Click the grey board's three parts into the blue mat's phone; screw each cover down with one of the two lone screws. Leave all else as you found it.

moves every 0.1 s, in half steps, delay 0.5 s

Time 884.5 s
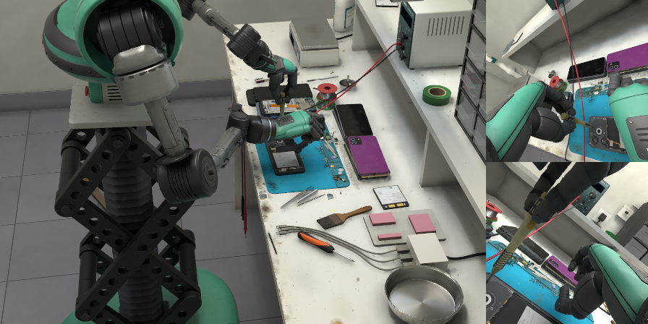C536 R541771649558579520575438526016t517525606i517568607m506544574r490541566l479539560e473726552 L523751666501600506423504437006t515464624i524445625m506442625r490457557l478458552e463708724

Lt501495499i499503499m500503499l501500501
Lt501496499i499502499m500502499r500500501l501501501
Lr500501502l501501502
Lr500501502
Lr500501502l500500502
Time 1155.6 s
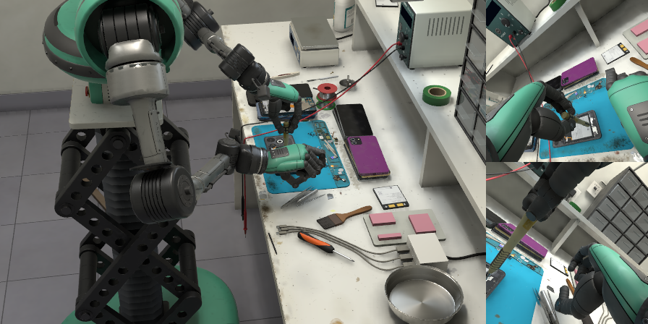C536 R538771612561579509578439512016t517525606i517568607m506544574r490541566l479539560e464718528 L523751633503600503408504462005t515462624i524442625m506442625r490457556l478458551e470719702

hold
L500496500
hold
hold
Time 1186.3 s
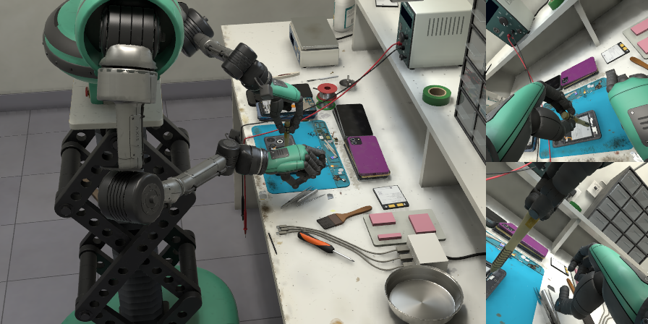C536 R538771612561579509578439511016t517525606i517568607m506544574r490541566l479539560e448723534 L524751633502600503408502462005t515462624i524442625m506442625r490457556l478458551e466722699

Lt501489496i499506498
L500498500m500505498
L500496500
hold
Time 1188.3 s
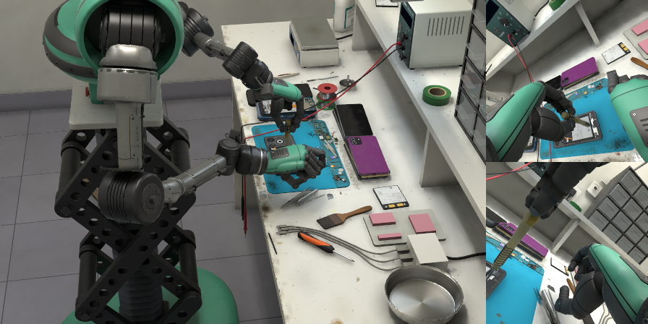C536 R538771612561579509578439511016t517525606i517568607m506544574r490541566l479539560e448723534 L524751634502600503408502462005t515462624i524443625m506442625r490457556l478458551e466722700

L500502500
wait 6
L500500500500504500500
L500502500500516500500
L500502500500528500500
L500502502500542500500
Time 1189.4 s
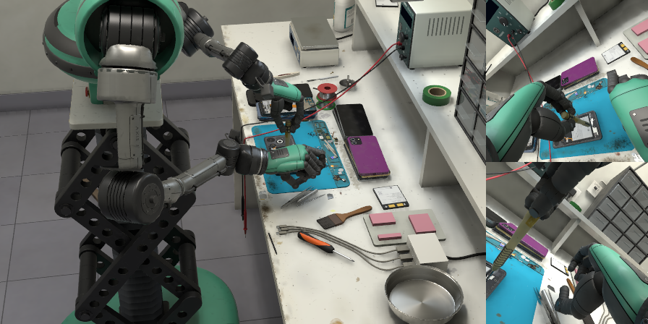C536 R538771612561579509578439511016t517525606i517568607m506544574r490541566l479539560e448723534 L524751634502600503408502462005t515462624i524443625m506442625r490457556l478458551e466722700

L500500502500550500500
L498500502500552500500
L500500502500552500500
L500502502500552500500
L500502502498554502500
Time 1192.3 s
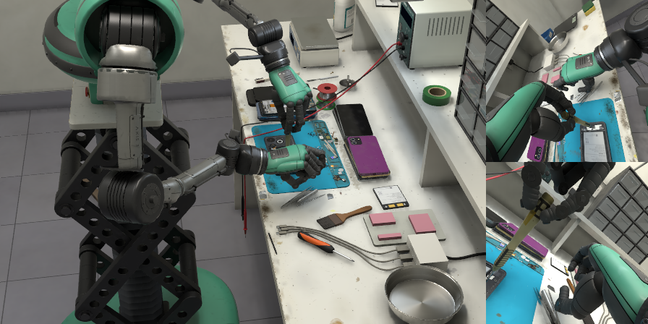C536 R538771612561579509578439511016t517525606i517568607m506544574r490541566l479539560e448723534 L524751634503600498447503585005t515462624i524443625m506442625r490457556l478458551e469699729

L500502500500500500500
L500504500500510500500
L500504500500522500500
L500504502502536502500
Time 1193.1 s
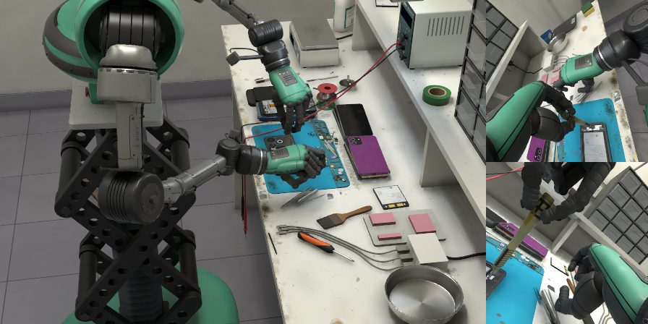C536 R538771612561579509578439511016t517525606i517568607m506544574r490541566l479539560e448723534 L524751634503600498451503587005t515462624i524443625m506442625r490457556l478458551e470698729

L500504500502554502500t502490497i498507498m500506497
L502504500500554500500
L500504498500554500500
L500504498502556502500
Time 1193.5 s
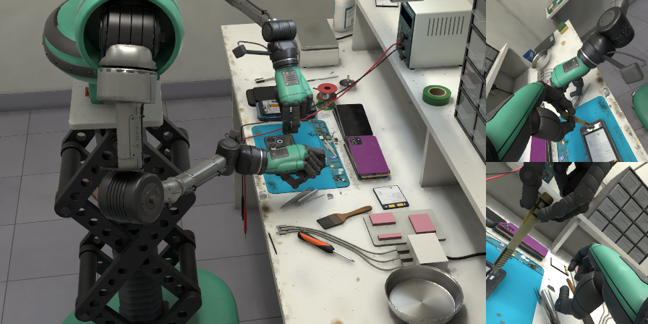C536 R538771612561579509578439511016t517525606i517568607m506544574r490541566l479539560e448723534 L525751634503600497484503599005t515462624i524443625m506442624r490457556l478458551e475695728

L500504500502554502500
L500504500502546500500
L500504500502534500500
L500504500502520500500
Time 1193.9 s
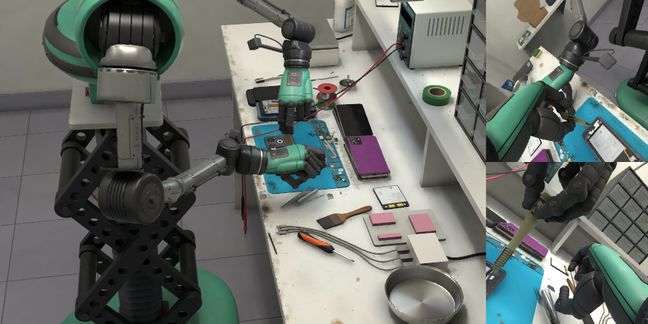C536 R538771612561579509578439511016t517525606i517568607m506544574r490541566l479539560e448723534 L525751634502600496524503597005t515462624i524443625m506442624r490457556l478458551e482695722

hold
hold
L498504500500502502500
L498504500500512500500
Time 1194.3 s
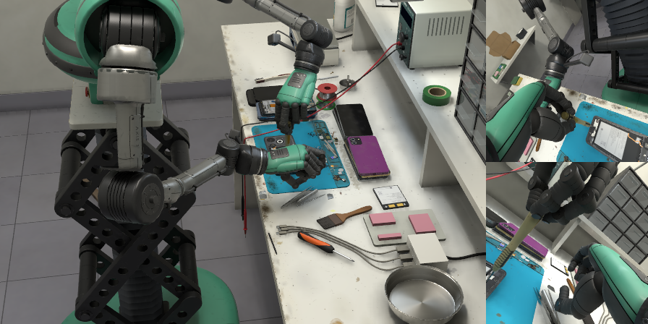C536 R538771612561579509578439511016t517525606i517568607m506544574r490541566l479539560e448723534 L525751634500600496556503583005t515462624i523443625m506442624r490457556l478458551e488695715

L500504500502524500500
L500504500502538500500
L500504500502548500500
L500502498502552500500
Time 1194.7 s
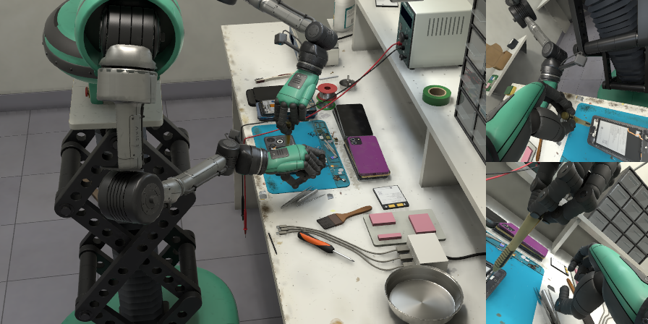C536 R538771612561579509578439511016t517525606i517568607m506544574r490541566l479539560e448723534 L525751634500600496561503579005t515462624i523443625m506442624r490457556l478458551e488695714

L500504498502554500500
L500504498502556500500
L500502500502556500500
L500502500502554500500t501489497i499506498m500505499
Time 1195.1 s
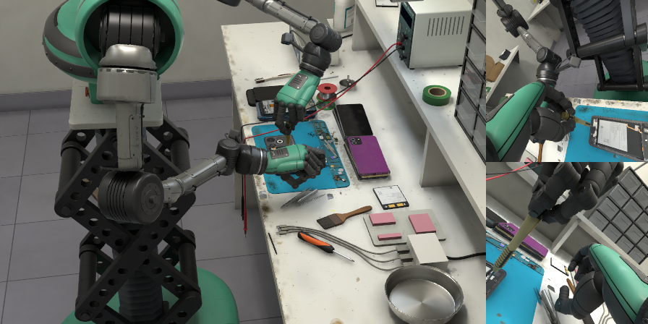C536 R538771612561579509578439511016t517525606i517568607m506544574r490541566l479539560e448723534 L525751634499600496576503565005t515462624i523443625m506442624r490457556l478458551e492694709

L500502500502554500500
L498502498502554500500
L498502498502554500500
L498502500504546498500t501492497i499505498m499504498
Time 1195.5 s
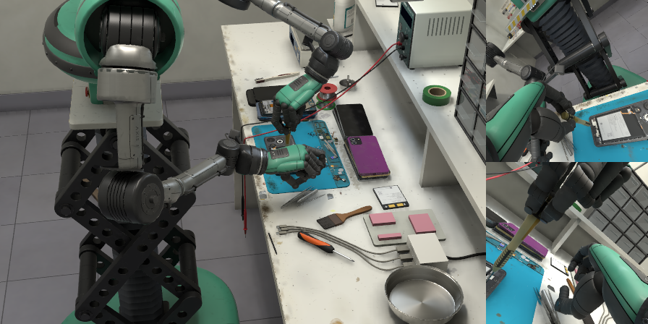C536 R538771612561579509578439511016t517525606i517568607m506544574r490541566l479539560e448723534 L525751634498600496595503530005t515462624i523443625m506442624r490457556l478458551e498692699

L500502500504536498500t501493498i499504499m499503498
L500502500502520500500t501494498
Lt501493498
Lt501492498
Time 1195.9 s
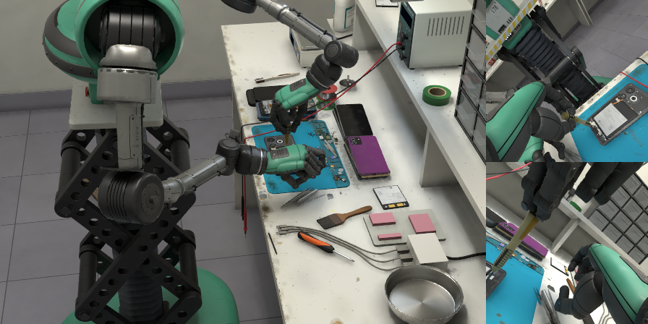C536 R538771612561579509578439511016t517525606i517568607m506544574r490541566l479539560e448723534 L525751634497600497600503491005t515462624i524443625m507442625r490457556l478458551e501690691

Li499505498
L500500500500500500500
L500498500
L498496500502498498500t501493498e506488502
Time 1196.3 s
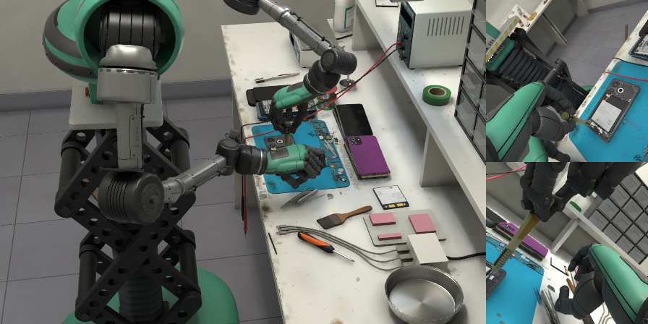C536 R538771612561579509578439511016t517525606i517568607m506544574r490541566l479539560e448723534 L525751633496600498595503470005t515463624i524443625m506442624r490457556l478458551e502689688

L498496502502480498500e507480512
L500498502500456500500i499504499e505478528
L500500504500430500500
L500498506500410500500
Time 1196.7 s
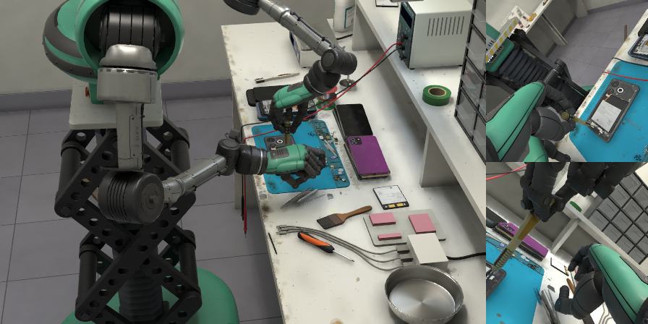C536 R538771612561579509578439511016t517525606i517568607m506544574r490541566l479539560e448723534 L525751633496600498595503470005t515463624i524443625m506442624r490457556l478458551e502689688

L498498506498400500500t500494498
L498498504498396500500m501502499l500501501
L498498504498396500500r500500501
L496498504498396500500t501494498e440508587
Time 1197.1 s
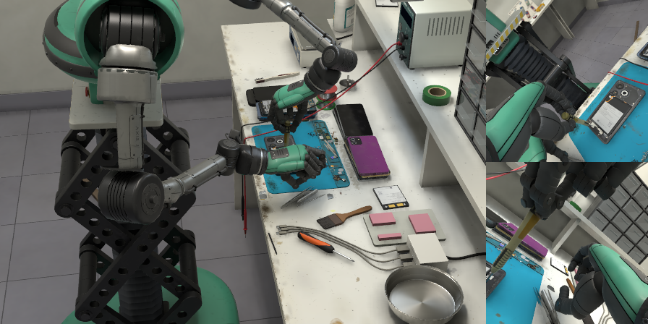C536 R538771612561579509578439511016t517525606i517568607m506544574r490541566l479539560e448723534 L525751634497600498600502492005t515463624i524443625m506442624r490457556l478458551e502686694

L496498502500398500500
L496498502500398498500
L496500500498396498500t501493498i499504498m500503499
L496498500498398498500t501492498e436514545
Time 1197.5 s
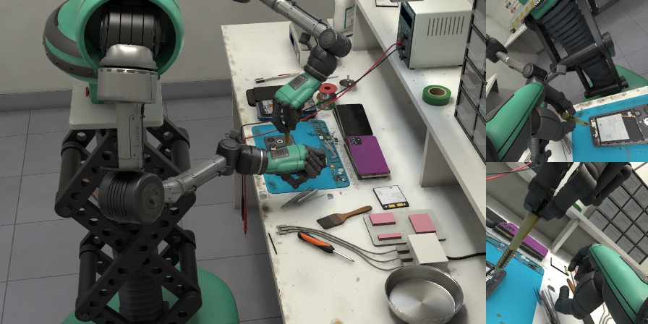C536 R538771612561579509578439511016t517525606i517568607m506544574r490541566l479539560e448723534 L525750634499600497579502561006t514463624i524443625m506442625r490457556l478458551e493691712

L496498498498400498500i499505498m499504499r500500499e429548521
L496498496498400498500t501490497l501499499e434562503
L498500496500400498500t501491497
L500498498500398496500t501492497m500504498
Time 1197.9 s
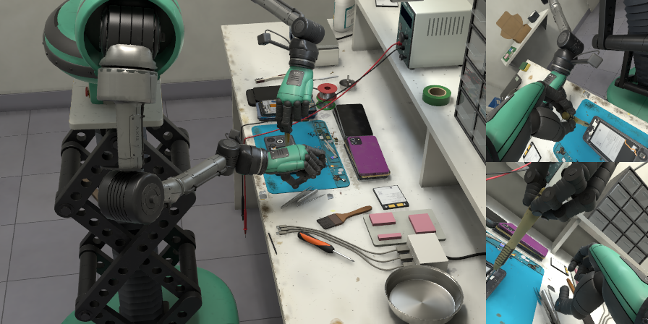C536 R538771612561579509578439511016t517525606i517568607m506544574r490541566l479539560e448723534 L524750635501600498515501599006t514463624i524443625m507442625r490457557l478459552e480691727

L502498496500396496500
L502498496500396498500t501493498
L504498496500396498500t501491497
L504500498502396498500t502490497
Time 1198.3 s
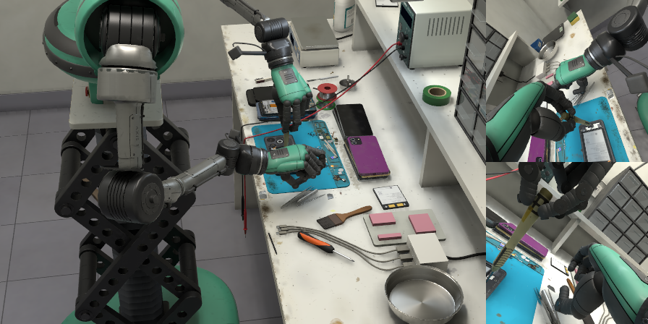C536 R538771612561579509578439511016t517525606i517568607m506544574r490541566l479539560e448723534 L523750635502600499445502583005t514462624i524443625m506442625r490457556l478458551e468701729

L502500498502410498500e508546404
L500498498502430498500
L500498500502458500500t501490497i498506498
hold
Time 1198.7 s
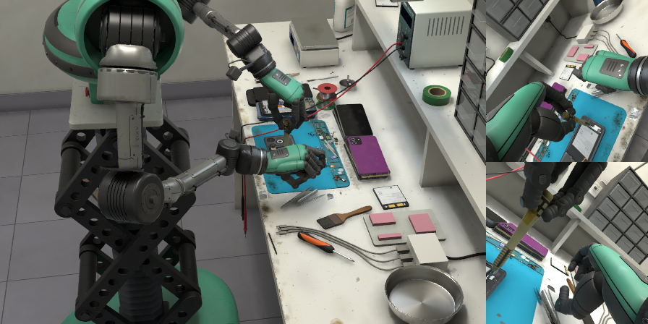C536 R538771612561579509578439511016t517525606i517568607m506544574r490541566l479539560e448723534 L524751634502600500403502523005t514463624i524443625m506442625r490457556l478458551e463716715

L500500500502496500500
hold
hold
hold
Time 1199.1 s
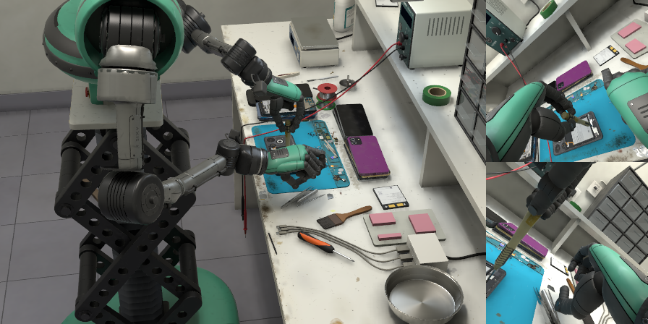C536 R538771612561579509578439511016t517525606i517568607m506544574r490541566l479539560e448723534 L524751634502600502406502465005t515462624i524443625m506442625r490457556l478458551e464723699

L498498498
hold
hold
L500500498500502500500t501491497i499505498
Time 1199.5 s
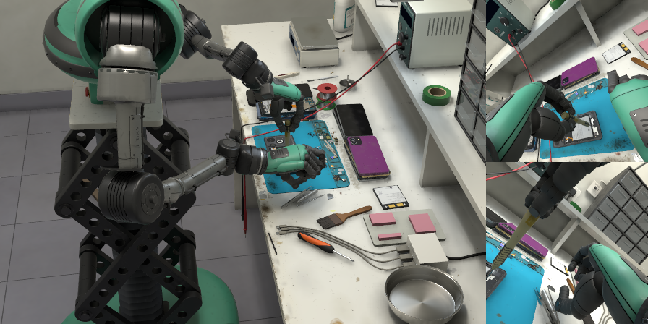C536 R538771612561579509578439511016t517525606i517568607m506544574r490541566l479539560e448723534 L524751634502600503408502461005t514462624i523443625m506442625r490457556l478458551e465723698

hold
hold
hold
hold
L498498500
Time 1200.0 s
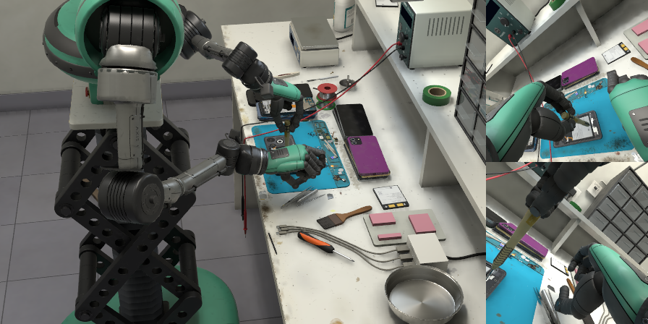C536 R538771612561579509578439511016t517525606i517568607m506544574r490541566l479539560e448723534 L524751633502600503408502462005t514462624i523443625m506442625r490457556l478458551e465723698

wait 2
L500500498
hold
L500500500
hold
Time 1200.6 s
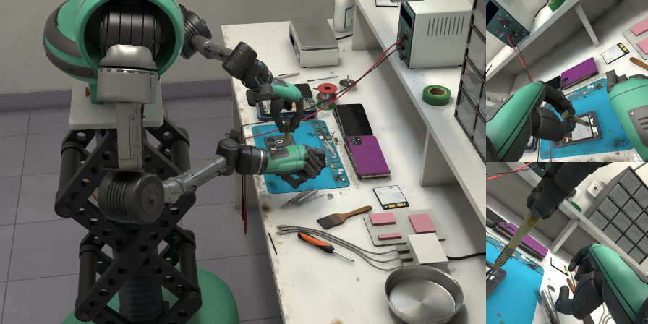C536 R538771612561579509578439511016t517525606i517568607m506544574r490541566l479539560e448723534 L524751633502600503407502462005t514462624i523443625m506442625r490457556l478458551e465723698

hold
L500500500
hold
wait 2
L500500502502502500500
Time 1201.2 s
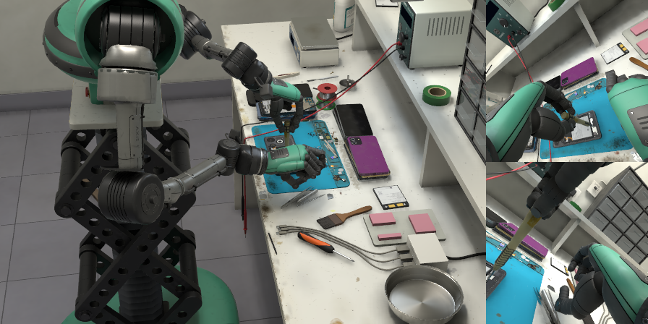C536 R538771612561579509578439511016t517525606i517568607m506544574r490541566l479539560e448723534 L524751633502600503407502462005t514462624i523443625m506442625r490457556l478458551e465723698

hold
hold
hold
L500500500
L500502500500498500500
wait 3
L498498500498500500500
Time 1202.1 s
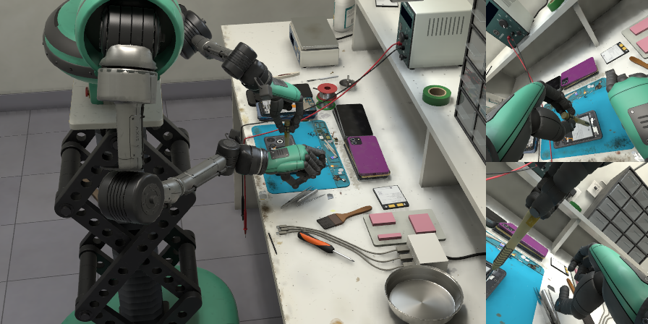C536 R538771612561579509578439511016t517525606i517568607m506544574r490541566l479539560e448723534 L524751633502600504407503463005t514462624i523443625m506442625r490457556l478458551e465723698

L498496500
hold
hold
hold
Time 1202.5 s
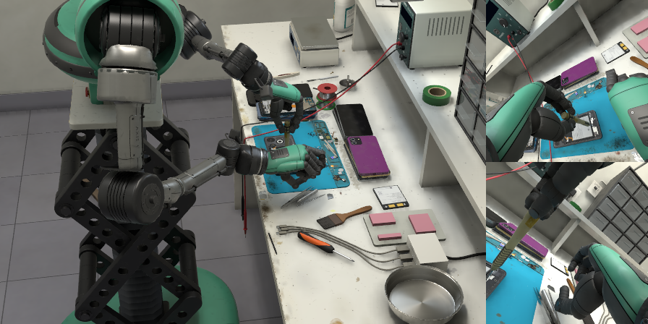C536 R538771612561579509578439511016t517525606i517568607m506544574r490541566l479539560e448723534 L524751633501600504407503462005t514462624i523443625m506442625r490457556l478458551e465723698

L502498500500498500500
hold
hold
L500500500
hold
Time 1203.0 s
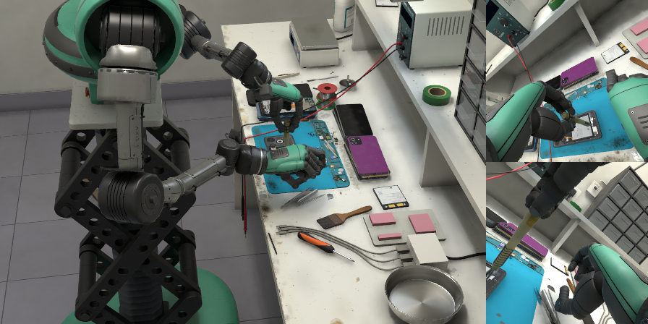C536 R538771612561579509578439511016t517525606i517568607m506544574r490541566l479539560e448723534 L524751633501600503407502462005t514462624i523443625m506442625r490457556l478458551e464723698

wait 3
L500500500
hold
hold
L500502500
L500504500
hold
hold
L498500500500498502500t500490497i499506498m500505498
L500498500
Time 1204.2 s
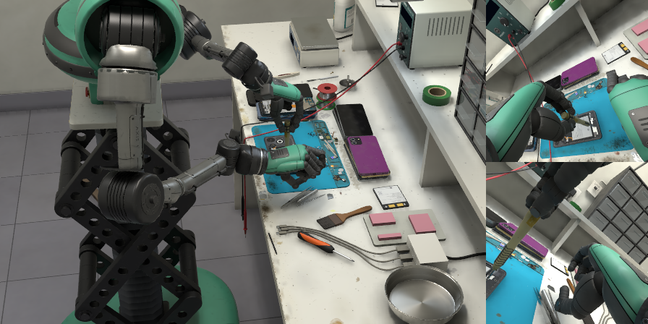C536 R538771612561579509578439511016t517525606i517568607m506544574r490541566l479539560e448723534 L524751633501600503408502462005t514462624i523443625m506442625r490457556l478458551e465723698

L500498500
hold
Li499505498m500504498
hold
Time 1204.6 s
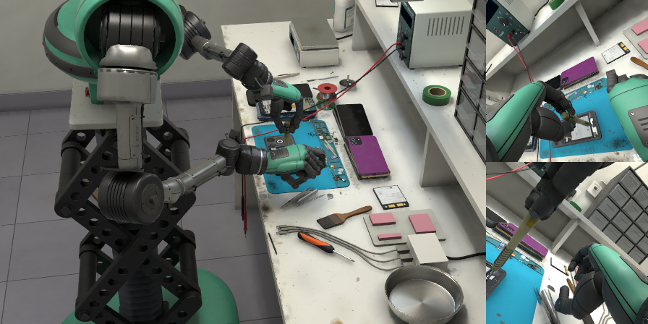C536 R538771612561579509578439511016t517525606i517568607m506544574r490541566l479539560e448723534 L524751633501600503408502461005t514462624i523443625m506442625r490457556l478458551e464723698

Lt501491497
L500498500
Li499505499
Lt501490497
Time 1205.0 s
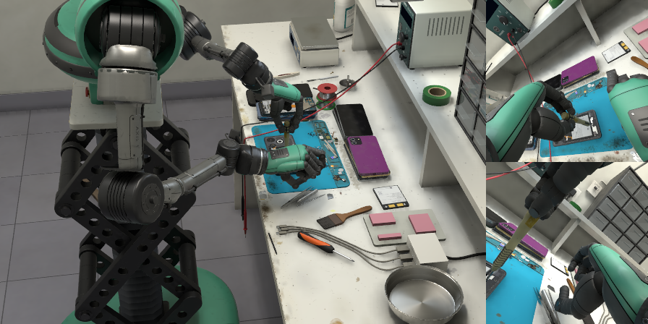C536 R538771612561579509578439511016t517525606i517568607m506544574r490541566l479539560e448723534 L524751633501600503408502461005t514462624i524443625m506442625r490457556l478458551e464723698

L500498500
hold
hold
L504498498t501493497i499504498
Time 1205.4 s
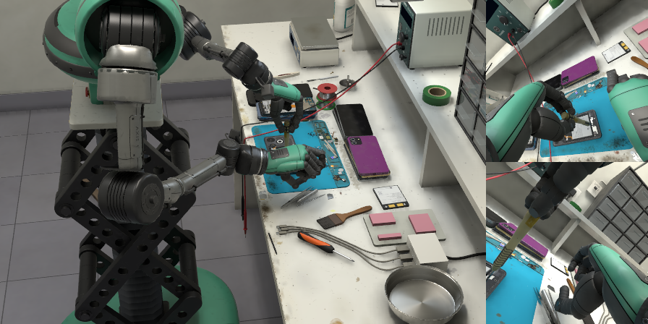C536 R538771612561579509578439511016t517525606i517568607m506544574r490541566l479539560e448723534 L524751633501600503408502461005t514462624i524443625m506442625r490457556l478458551e464723698

L506498496t501493498m500504499
L504498496m500503499
Lt501491497i499505498m500504498
Lt502489497m500505498
hold
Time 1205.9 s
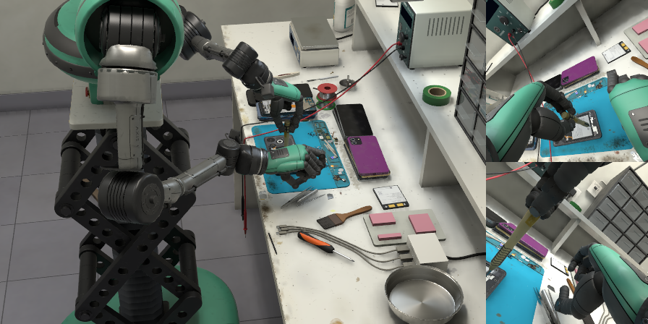C536 R538771612561579509578439511016t517525606i517568607m506544574r490541566l479539560e448723534 L524751633501600503408502461005t514462624i524443625m506442625r490457556l478458551e465723697

hold
L498500504
L494502508t501491497
Lt501492497m500504498
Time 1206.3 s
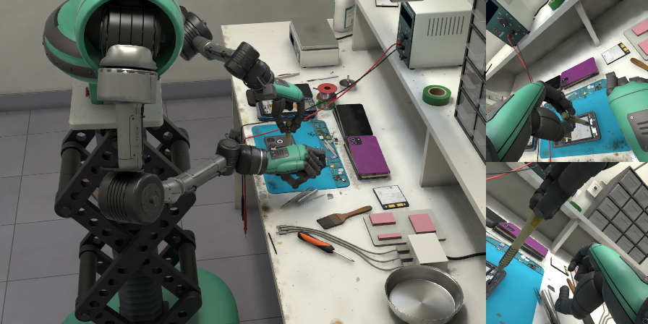C536 R538771612561579509578439511016t517525606i517568607m506544574r490541566l479539560e448723534 L525750633501600503408502461005t514463624i524443625m506442625r490457556l478458551e465723697

L498500502
Lt501493498i499504499
Lt501492498
Lt501490497i499505499m499505498
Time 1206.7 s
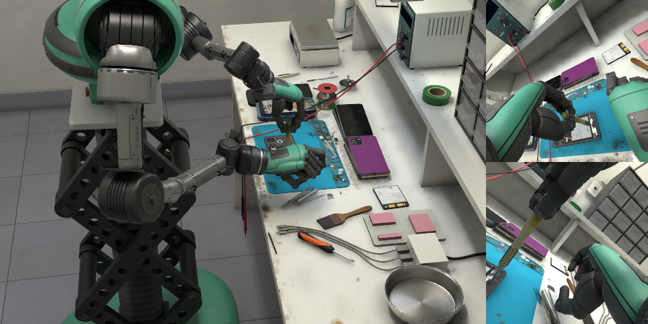C536 R538771612561579509578439511016t517525606i517568607m506544574r490541566l479539560e448723534 L524751633501600503408502461005t515462624i524443625m506442625r490457556l478458551e465723698

hold
L500500500t501491497m500504498
Lt501492497
Lt501493498i499504499m500503499
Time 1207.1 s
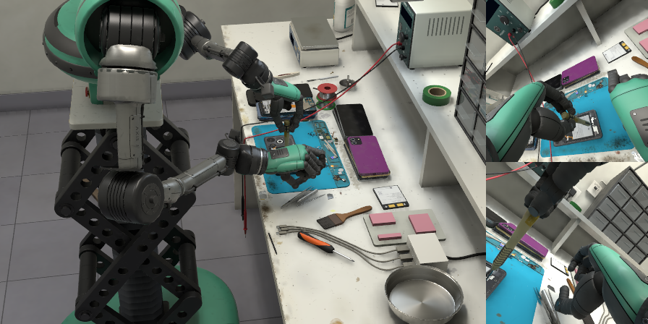C536 R538771612561579509578439511016t517525606i517568607m506544574r490541566l479539560e448723534 L524751634501600503408502461005t515463624i524443625m507442625r490457556l478458551e464723698

L500500500t501494498
hold
Ll500500501
Li499503498r500500501
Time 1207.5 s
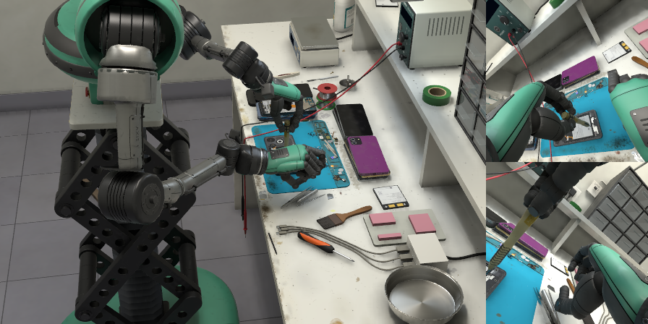C536 R538771612561579509578439511016t517525606i517568607m506544574r490541566l479539560e448723534 L524751634501600503408502461005t515462624i524443625m506442625r490457556l478458551e464723698

L500500500t501494498m500502499l500501501
hold
Lt501492498i499504499m500503499
L500500500t501490497i498506498m500505498
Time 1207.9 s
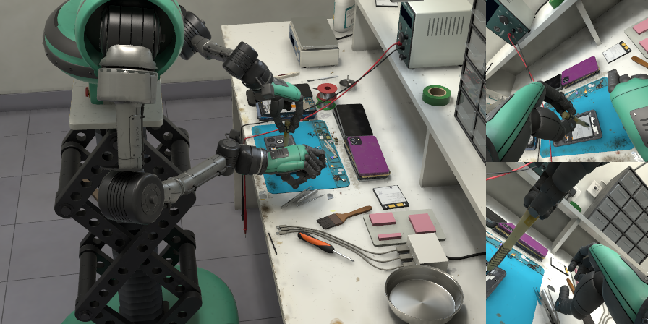C536 R538771612561579509578439511016t517525606i517568607m506544574r490541566l479539560e448723534 L524751634501600503408502461005t515463624i524443626m506442625r490457556l478458551e464723698

Lt501489497r500500499
Lt501490497l500499499
Li499506498
L500500500
